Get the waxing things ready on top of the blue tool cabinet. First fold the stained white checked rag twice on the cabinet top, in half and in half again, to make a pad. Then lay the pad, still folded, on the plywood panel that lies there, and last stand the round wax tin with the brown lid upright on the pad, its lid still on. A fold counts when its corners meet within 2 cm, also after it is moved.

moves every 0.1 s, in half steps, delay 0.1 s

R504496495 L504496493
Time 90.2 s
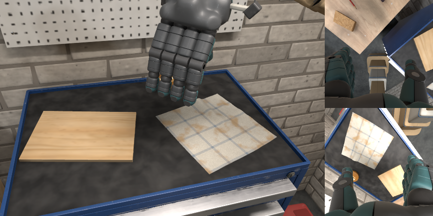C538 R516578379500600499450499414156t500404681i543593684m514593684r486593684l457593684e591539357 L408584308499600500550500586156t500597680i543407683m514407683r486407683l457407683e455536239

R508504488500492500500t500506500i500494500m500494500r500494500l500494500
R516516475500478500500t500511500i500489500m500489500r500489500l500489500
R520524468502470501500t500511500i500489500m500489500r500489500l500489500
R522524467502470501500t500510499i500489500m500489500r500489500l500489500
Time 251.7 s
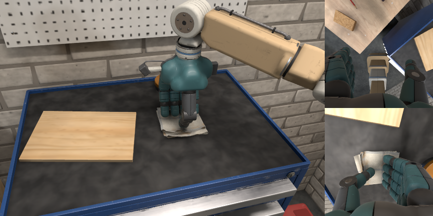C538 R517621393500600500487500599023t500474680i543523684m514523684r486523684l457523684e584564346 L409584307499600500550500586156t500597680i543407683m514407683r486407683l457407683e455536239

R525498493499536502500
R526498495500536500500
R528498498500536500500
R530498498500536500500
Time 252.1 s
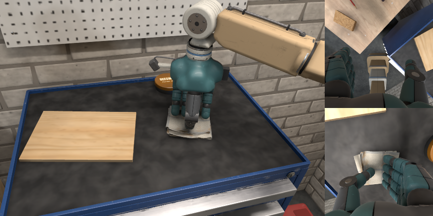C538 R522621392499600500515501599022t500474680i543523684m514523684r486523684l457523684e591561346 L409584307499600500551500586156t500597680i543407683m514407683r486407683l457407683e455536239

R530498496500536500500
R532498497500536500500
R532498497500536500500
R532498499500536500500
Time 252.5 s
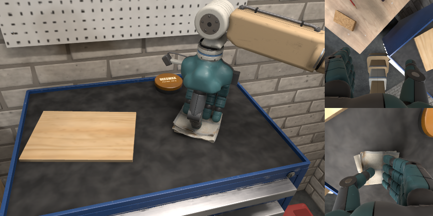C538 R529621392499600500542501591023t500474680i543523684m514523684r486523684l457523684e598558346 L409584307499600500550500586156t500597680i543407683m514407683r486407683l457407683e455536239

R530498498500536500500
R525498499500532500500
R519498499500522500500
R511498499
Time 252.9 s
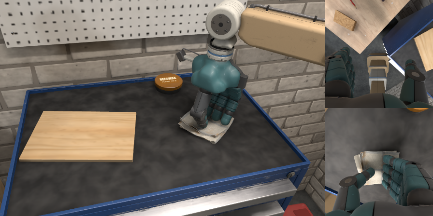C538 R534621392499600500564501577023t500474680i543523683m514523683r486523683l457523683e604553346 L409584307499600500550500586156t500597680i543407683m514407683r486407683l457407683e454536239

hold
hold
R503478497
R504462499
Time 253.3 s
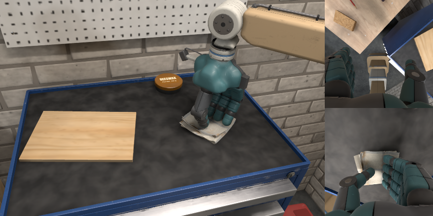C538 R535621392499600499565501576023t500474680i543523683m514523683r486523683l457523683e605552346 L409584307499600500551500586156t500597680i543407683m514407683r486407683l457407683e454536239

R511462512499500502500
R523474521497500503500
R530488527494498505500
R531496530494498505500
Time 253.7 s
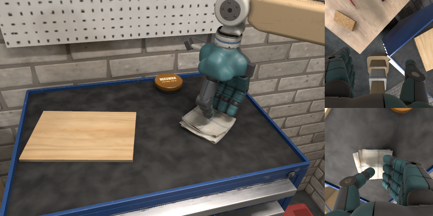C538 R538615395498600498565503576023t500474680i543523683m514523683r486523683l457523683e608545348 L409584307499600500550500586156t500597680i543407683m514407683r486407683l457407683e454536239

R533498530494500505500 L504496495
R531496528497500503500
R521496514499500502500
hold
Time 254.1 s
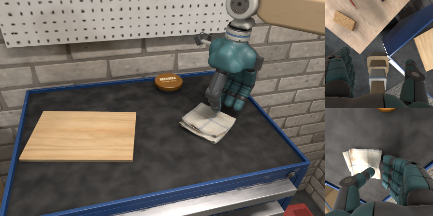C538 R544615403495600493564508576023t500474680i543523683m514523683r486523683l457523683e609541349 L409584308499600500550500586156t500597680i543407683m514407683r486407683l457407683e454536239

hold
R501494496
R501496496
R497510497
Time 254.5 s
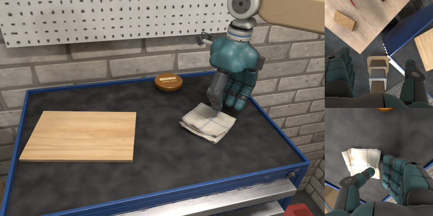C538 R545615402495600494564508576023t500474680i543523683m514523683r486523683l457523683e609541349 L408584307499600500550500586156t500597680i543407683m514407683r486407683l457407683e454536239

R494522498500502500500
R495522496500504500500
R495514496
R499504496
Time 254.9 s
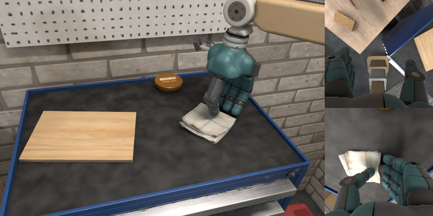C538 R543620403495600493566509575023t500474680i543523683m514523683r486523683l457523683e607545349 L409584308499600500550500586156t500597680i543407683m514407683r486407683l457407683e454536239

R501498496
R503496497
hold
Rt500502500i500497500m500497500r500497500l500497500
R500496494499502502500t500505500i500495500m500495500r500495500l500495500
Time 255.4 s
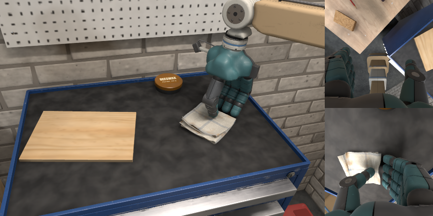C538 R543621403495600494566508575023t500474680i543523683m514523683r486523683l457523683e606547348 L409584307499600500550500586156t500597680i543407683m514407683r486407683l457407683e454536239

R498496491i500495500m500495500r500495500l500495500
R498494491499500502500t500505500i500495500m500495500r500495500l500495500
R498494493497500503500t500505500i500495500m500495500r500495500l500495500
R498494493497500503500t500505500i500495500m500495500r500495500l500495500
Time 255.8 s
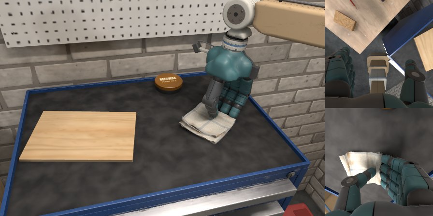C538 R542621402493599492566510575012t500479680i543517683m514517683r486517683l457517683e607547348 L409584307499600500550500586156t500597680i543407683m514407683r486407683l457407683e454536239

R498496493497500503500t500505500i500495500m500495500r500495500l500495500
R500496494497500503500t500505500i500495500m500495500r500495500l500495500
R500496494497500503500t500505500i500495500m500495500r500495500l500495500
Rt500505500i500495500m500495500r500495500l500495500
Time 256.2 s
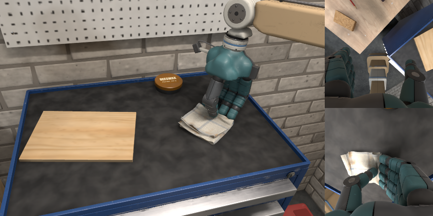C538 R542621401491599490566514574001t500484680i543511684m514511684r486511684l457511684e607547348 L409584307499600500550500586156t500597680i543407683m514407683r486407683l457407683e454536239

Rt500505500i500495500m500495500r500495500l500495500
Rt500505500i500495500m500495500r500495500l500495500
Rt500505500
Rt500504498i500498499m500498499r500498499l500498499
Rt500508496i500496498m500496498r500496498l500496498
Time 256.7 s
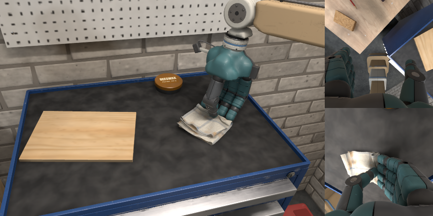C538 R541621401490599489566515574000t500486681i543506684m514506684r486506684l457506684e607547349 L409584307499600500550500586156t500597680i543407683m514407683r486407683l457407683e454536239

Rt500512494i500494497m500494497r500494497l500494497
Rt500513495
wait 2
R502486494506500495500
R502476494508500494500
R503472497499500502500
